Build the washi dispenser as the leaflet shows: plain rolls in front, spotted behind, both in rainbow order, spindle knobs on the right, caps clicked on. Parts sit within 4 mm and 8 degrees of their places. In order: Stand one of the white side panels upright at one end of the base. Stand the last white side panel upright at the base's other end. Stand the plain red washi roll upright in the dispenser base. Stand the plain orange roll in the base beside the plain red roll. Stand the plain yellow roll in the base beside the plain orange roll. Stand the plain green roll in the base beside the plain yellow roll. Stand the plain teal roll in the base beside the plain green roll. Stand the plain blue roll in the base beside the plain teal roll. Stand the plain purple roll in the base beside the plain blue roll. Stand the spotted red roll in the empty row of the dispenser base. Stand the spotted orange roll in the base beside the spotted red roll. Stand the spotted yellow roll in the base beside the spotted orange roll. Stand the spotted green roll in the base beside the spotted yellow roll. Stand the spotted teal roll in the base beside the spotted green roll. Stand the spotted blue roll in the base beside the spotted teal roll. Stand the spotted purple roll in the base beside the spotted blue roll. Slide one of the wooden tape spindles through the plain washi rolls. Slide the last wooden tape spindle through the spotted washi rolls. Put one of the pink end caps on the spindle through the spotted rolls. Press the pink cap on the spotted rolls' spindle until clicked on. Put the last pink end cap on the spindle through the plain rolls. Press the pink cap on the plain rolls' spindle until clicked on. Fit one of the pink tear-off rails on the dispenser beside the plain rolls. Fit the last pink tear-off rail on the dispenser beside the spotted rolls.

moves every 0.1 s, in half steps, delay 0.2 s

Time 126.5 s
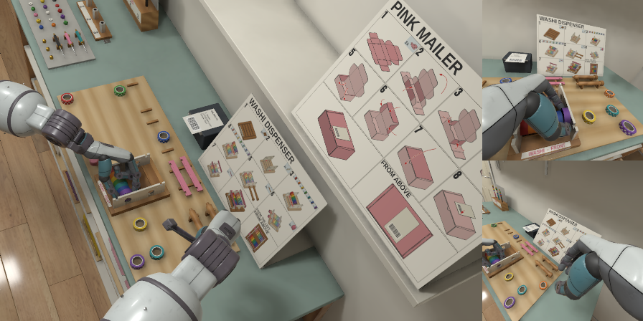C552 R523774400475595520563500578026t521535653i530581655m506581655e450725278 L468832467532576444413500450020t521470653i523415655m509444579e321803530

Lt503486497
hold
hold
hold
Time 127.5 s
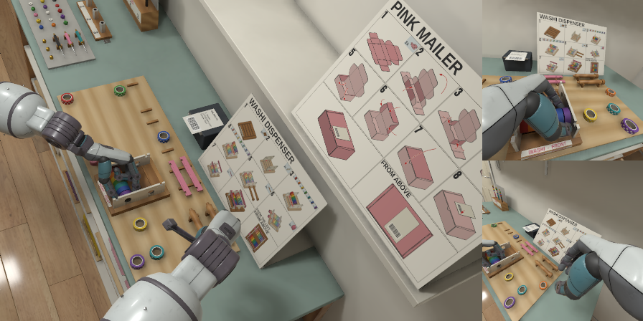C552 R522774400475595520563500578026t521535653i530581655m506581655e450725278 L468834467532576444413500450022t522471653i522414655m509444579e321803530

hold
L500494500t500505500i499494500m500500502
L500482500i499495500m500501507
L500458500503500501500t499503500m500500508
L499440503506500503500m499500508
L494438510516504507500i500501500m499500507
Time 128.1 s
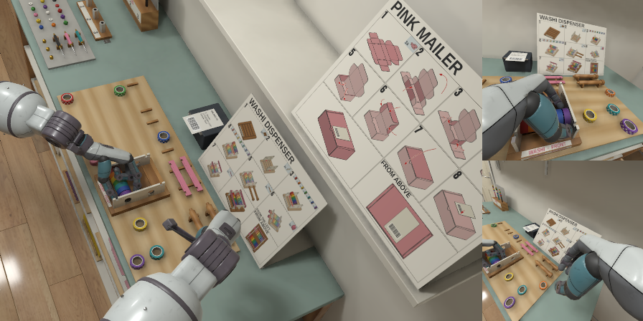C552 R522774400475595520563500578026t521535653i530581655m506581655e450725278 L468832467532576444413500450028t522475653i522408655m509445581e321803531

L486450524527506515500m500501505e533448534
L472468545537508521500m500500503e527436545
L458486569545510523500m500500502e515432547
L445498587546510525500e493436545
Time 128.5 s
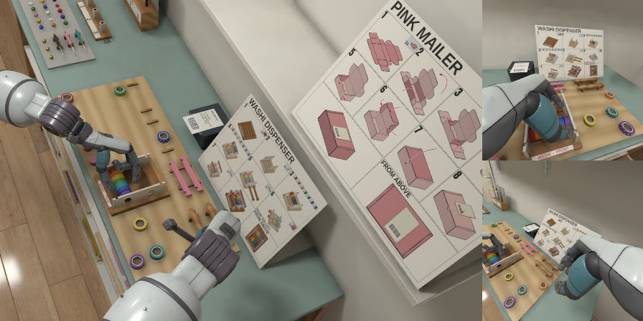C552 R522774400475595520563500578026t521535653i530581655m506581655e450725278 L466821470527583452412500452029t522476653i522408655m508446591e326796535

L439498596544510521500e477438545
L434500600538508520500e463440541
L434506600536508519500e454446537
L436502599534506516500e449448533
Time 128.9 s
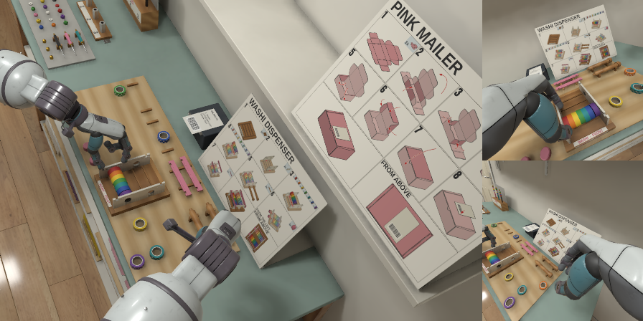C552 R523774400475595520563500578026t521535653i530581655m506581655e450725278 L455820487511597479409501458029t522476653i522408655m508446593e325783545

L433506599534506516500e446452530
L433506599533506514500e444456527
L434506600533506514500e442456523
L433508599535508513500e442458519
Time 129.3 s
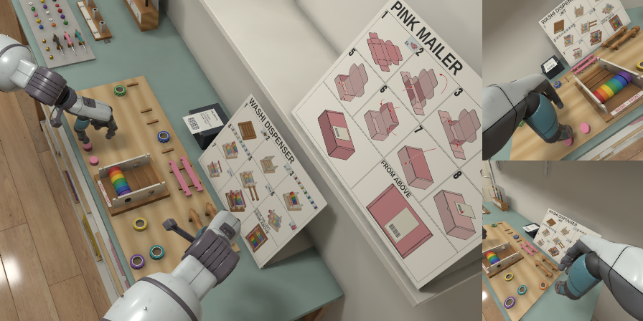C552 R522774400475595520563500578026t521535653i530581655m506581655e450725278 L441821509499600504407501462029t522476653i522408655m508446593e314772552

L436508599535508513500e442460514
L435514598537506514500e444466510
L435518598540506514500e447470507
L437522592544508514500e455478505
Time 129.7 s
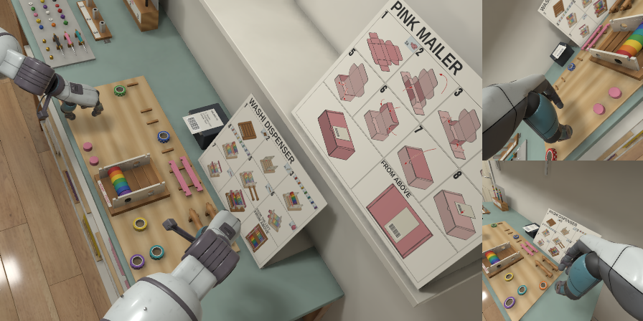C552 R522774400475595520563500578026t521535653i530581655m506581655e450725278 L427823531491596528406501467028t522476653i522408655m508446593e301764556

L441528583549510514500e462488501
L453534563549510514500
L468536545545508512500
L483534523532506508500
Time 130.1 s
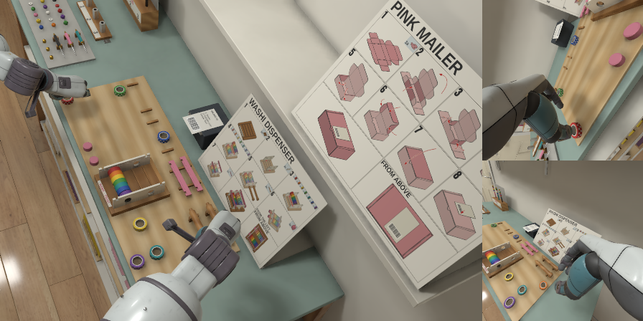C552 R522774400475595520563500578026t521535653i530581655m506581655e450725278 L413827551485581556404501473028t522476653i522408655m508446593e291759557

L493526508518504504500
L498512501
hold
hold
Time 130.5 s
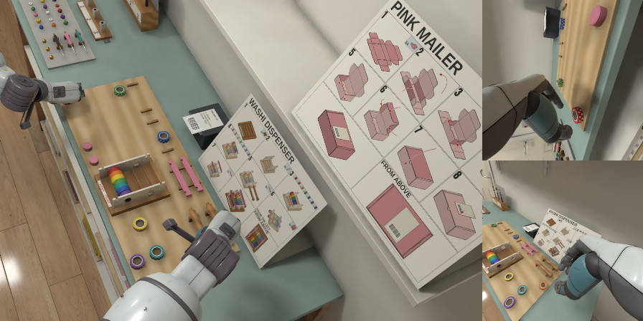C552 R523774400475595520563500578026t521535653i530581655m506581655e450725278 L408832559483565574403501478028t522476653i522408655m508446593e290762555

hold
hold
L500510500
L500518500501498502500
L500530500
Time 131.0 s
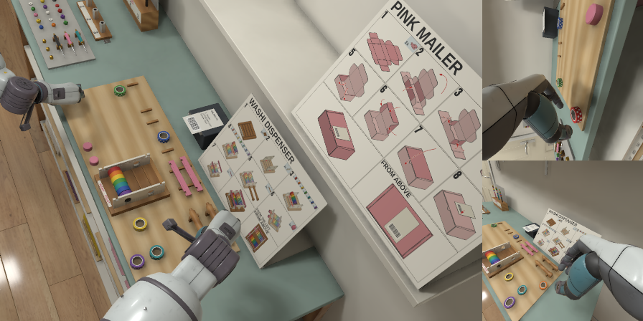C552 R522774400475595520563500578026t521535653i530581655m506581655e450725278 L408833558483564575403501478028t522476653i522408655m508446593e290762555

L502534499498500501500
L500530500
L500518500
L499508498
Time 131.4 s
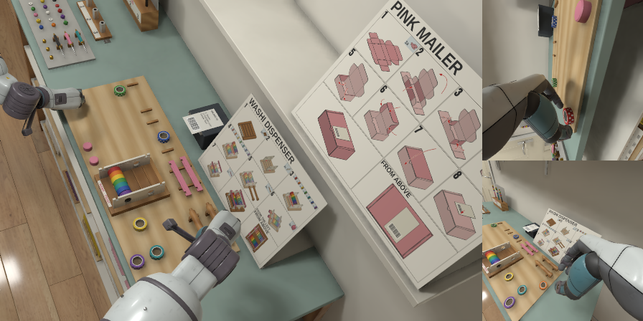C552 R523774400475595520563500578026t521535653i530581655m506581655e450725278 L408839558482564574403500477028t522476653i522408655m508446593e292765554

hold
L500500500
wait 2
Lt500496500i501505500
Lt500495500i501507500
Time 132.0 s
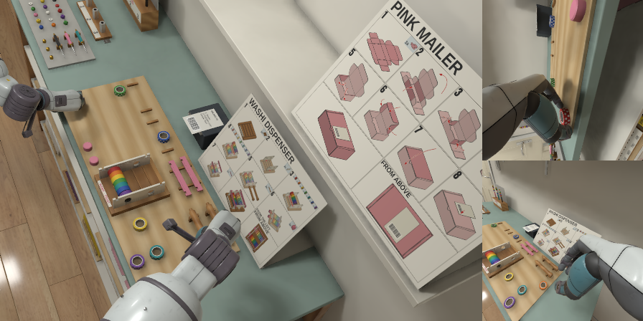C552 R523774400475595520563500578026t521535653i530581655m506581655e450725278 L408841558482565574403500477028t522476653i522408655m508446593e292766554

Lt500495500i501507500
Lt500496500i501507500
Lt500501500i500503499
Lt500496499i501508498m500500499
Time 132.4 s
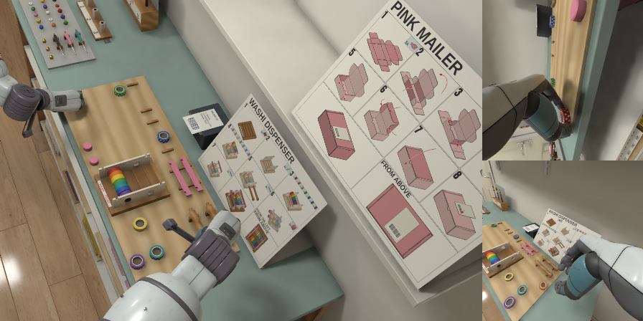C552 R522774400475595520563500578026t521535653i530581655m506581655e450725278 L408841558483564574403500477022t522472653i522413655m508446593e292766554

Lt501490498i502512497m500501496
Lt500491498i501508498
L500498500t500494499i501506499m500500496
L500490500m500500496
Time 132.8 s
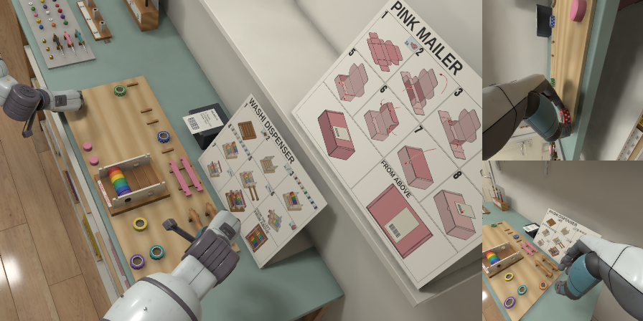C552 R522774400475595520563500578026t521535653i530581655m506581655e450725278 L408841558483564574403500477020t522471653i523416655m509446590e292766554

L504470495492498498500m500500496e499480507
L512446489481496495500t501494499m500500496e497466511
L529432475466494492500t501493499m500500496
L551432456452492488500m500500496
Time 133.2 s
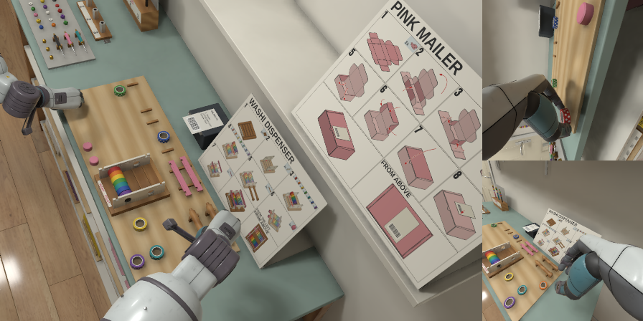C552 R522774400475595520563500578026t521535653i530581655m506581655e450725278 L409837557483567572403500476020t521471653i523416655m509446585e292765555

L570442436446490484500m500499497
L583454422447490483500t501492498i501508498m500499498
L588466415453492485500t501493499i501507499m500499498e565520498
L589474409457492488500t501494499i501506499m500499498e574526493
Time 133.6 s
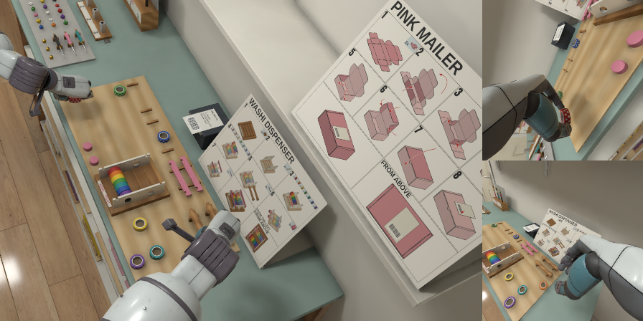C552 R522774400475595520563500578026t521535653i530581655m506581655e450725278 L420825546487588545404501471020t522471653i523415655m509446581e294760556

L589478409460492486500t501493499i501507499e575534486
L591482408462494485500t501494499i501506499e572540481
L589492409463494486500t501493499i501508499e572542476
L589492409463494486500t501491498i501509498e570544473
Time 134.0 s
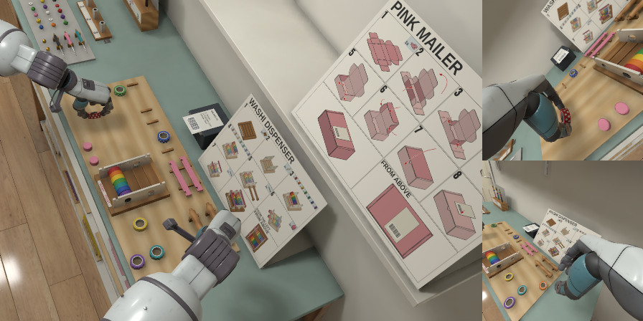C552 R523774400475595520563500578026t521535653i530581655m506581655e450725278 L439820526494599516406500465021t522471653i523415655m509444579e309766555

L589494409464492484500t501490498i501510497e565546469
L587502409461492483500t501488498i501512497e559550465
L588502410459492479500t501487497i501513497e549554461
L586504411453492478500t502486497i502513497e538560456
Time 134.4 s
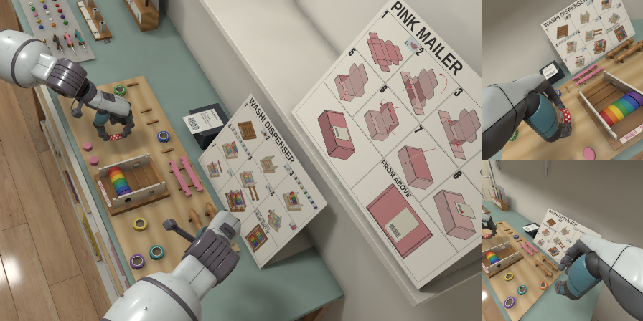C552 R523774400475595520563500578026t521535653i530581655m506581655e450725278 L458818506504599489408499461020t522471653i523416655m509444579e324775549

L575514420450490475500e519566455
L559522438449490474500t501486497
L538526461457490476500
L517522481471492482500
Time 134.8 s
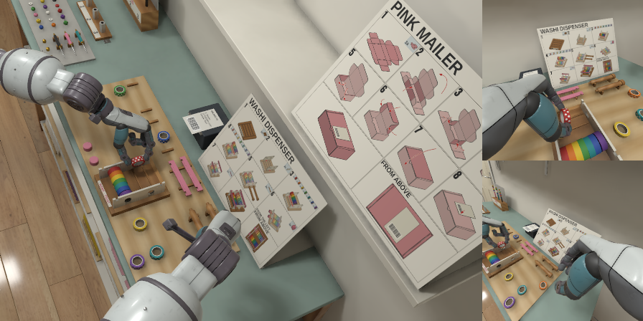C552 R523774400475595520563500578026t521535653i530581655m506581655e450725278 L476819487520588457411499455020t522471653i523416655m509444579e334786540

L505516493485496490500
Lt501489498i501511498
Lt501493499i501507499
L498502501501500497500t501495499i501505499
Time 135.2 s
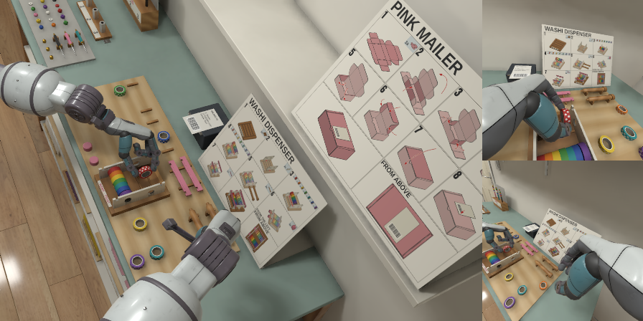C552 R522774400475595520563500578026t521535653i530581655m506581655e450725278 L480822482530577443412499452020t522471653i523416655m509444579e331795535

Li501506499m500500501
hold
hold
hold
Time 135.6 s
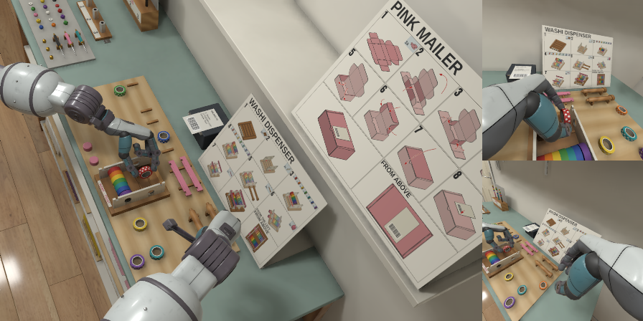C552 R523774400475595520563500578026t521535653i530581655m506581655e450725278 L480822482531576443412500452021t522471653i523415655m509444579e330796535

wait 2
L502522499499500503500
L503542501
L502550499
L501542502
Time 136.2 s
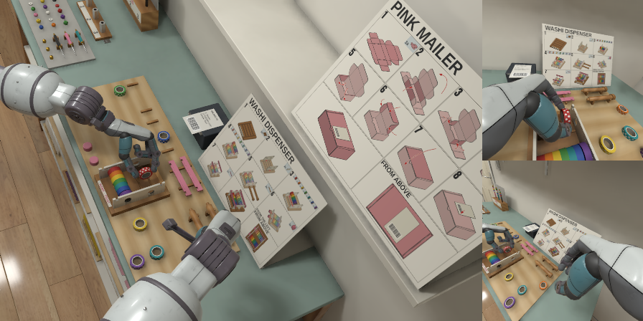C552 R522774400475595520563500578026t521535653i530581655m506581655e450725278 L480825482530576443412499452021t522471653i523415655m509444579e330796534

L500528500
L499516498500498500500
L500506500
hold
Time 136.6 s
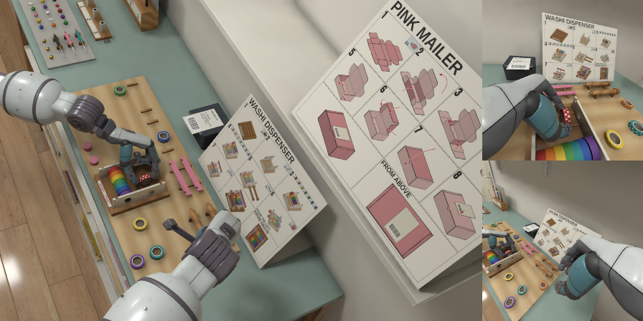C552 R523774400475595520563500578026t521535653i530581655m506581655e450725278 L480833483530576443412499452021t522471653i523415655m509444579e329799532

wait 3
Lt500497500i500503500
L500502500t500499500i500501500
Lt500501500i500499500
hold
Lt500501500i500499500
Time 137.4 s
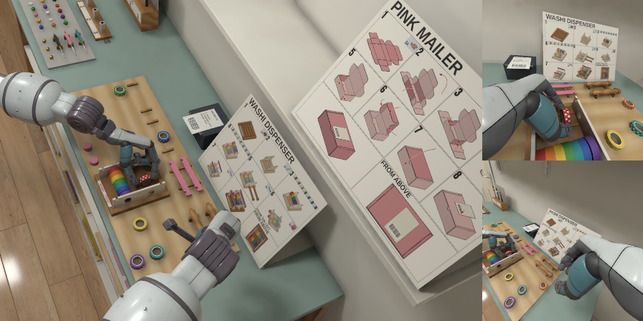C552 R522774400475595520563500578026t521535653i530581655m506581655e450725278 L480833483531576443413499451022t522472653i523415655m509444579e329800532

L500500500t500501500i500499500
L500492500t500505500i499496500e501492506
L500480500
L503458496t500503500i499495500m500501504
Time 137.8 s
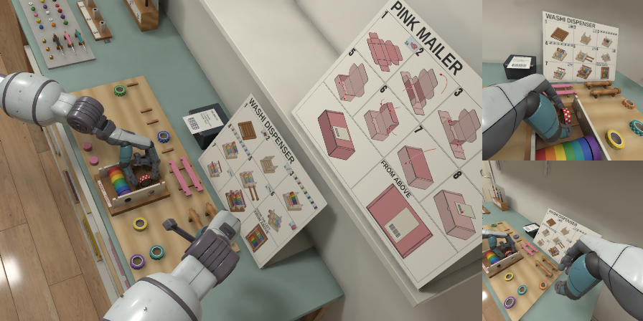C552 R522774400475595520563500578026t521535653i530581655m506581655e450725278 L480834483531576443413499451024t522473653i523414655m509444579e329800532

L506442490503502501500t499500500m500500507
L518440471505506502500t500499500m500500507
L531456453512512505500i500500499m500500507
L541480434524522510500t500499500m500501506e590470489
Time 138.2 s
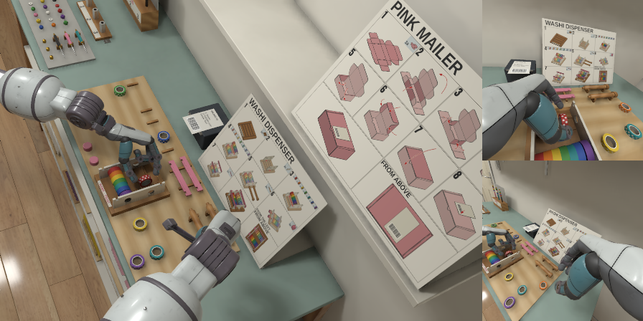C552 R522774400475595520563500578026t521535653i530581655m506581655e450725278 L481826482531577444412499452030t522477653i522408655m509445583e331797533

L548494430535530513500
L550502425540536514500
L547506424544540514500m500500502
L548504421547540511500
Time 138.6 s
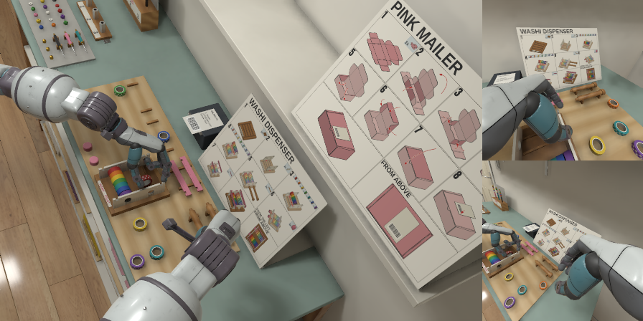C552 R522774400475595520563500578026t521535653i530581655m506581655e450725278 L488821470519586453407501464029t522476653i522408654m509446591e347792531

L548504418549540505500e613452451
L547506415548540501500e605454446
L547506415547540499500e597458440
L545510416545540495500e588464435
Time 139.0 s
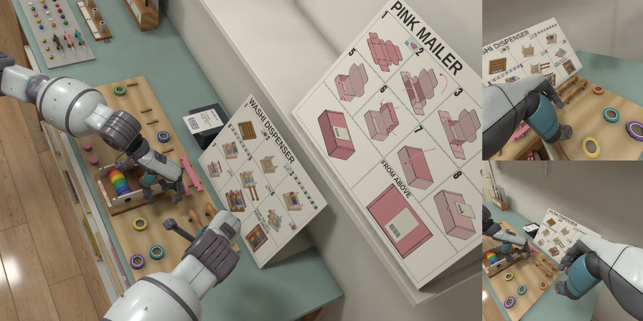C552 R522774400475595520563500578026t521535653i530581655m506581655e450725278 L497823455502598481400500493028t522476653i522408654m509446593e371783523

L543510417546540493500e576466435
L537512422546538488500e565470439
L534512426546538484500e553476443
L529516433544540480500e542482452
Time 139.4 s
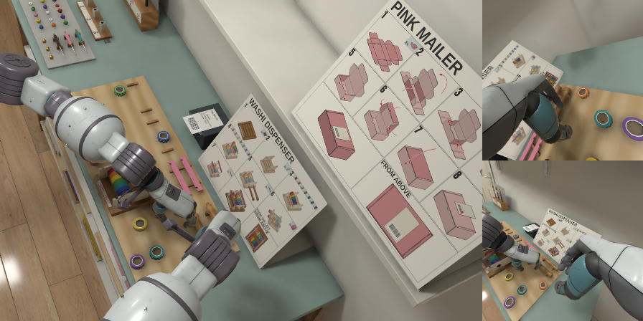C552 R523774400475595520563500578026t521535653i530581655m506581655e450725278 L507825439503599514402500522028t522476653i522408654m509446593e390775510

L524514441543540479500e532486462
L519516451539540476500e519492476
L514516460536540473500e509496488
L508520473533536473500
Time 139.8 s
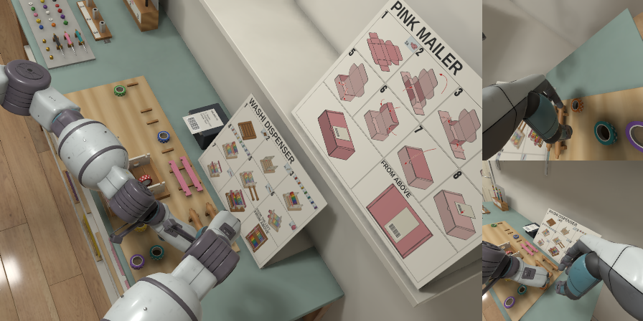C552 R523774400475595520563500578026t521535653i530581655m506581655e450725278 L514828426523588542412500548028t522476653i522408654m509446593e400770499

L502522483528532476500
L500522491518522483500
L499518498509512491500
hold
